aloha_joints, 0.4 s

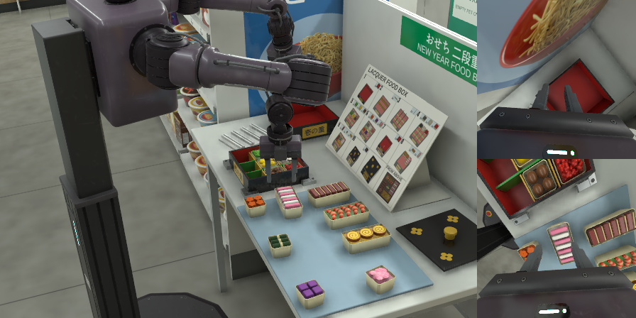R joints 83 46 -111 114 -68 -15 -83, 379 -177 99, 0 0 -100, 85 -53 0, 57. L joints 87 23 -102 45 -68 -9 -32, 697 279 175, 26 19 -95, 57 -82 -1, 30. Torso joints 783. Base. Camera -360 -1399 980, 39 78 -50, 88 -48 -6
[1.511, 0.399, -1.775, 0.788, -1.193, -0.165, -0.566, 0.27, 1.453, 0.809, -1.936, 1.991, -1.182, -0.260, -1.442, 0.52, 0.783, 0.000, 0.000, 0.000]

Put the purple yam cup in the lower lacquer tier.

[1.511, 0.398, -1.775, 0.786, -1.193, -0.164, -0.567, 0.27, 1.433, 1.167, -1.963, 2.116, -1.145, -0.310, -1.415, 0.55, 0.783, 0.000, 0.000, 0.000]
